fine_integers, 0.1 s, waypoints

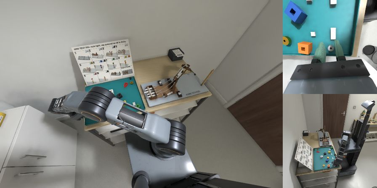R 384 404 38, 6 -42 -91, -99 -14 0, 28. Base. Camera 8 145 682, 54 -17 -82, -30 -95 0
38387,40403,3761,21269,-18425,4696,2775,0,0,0

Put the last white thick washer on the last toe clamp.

38350,40317,2692,21289,-18427,4694,2775,32,-1,4
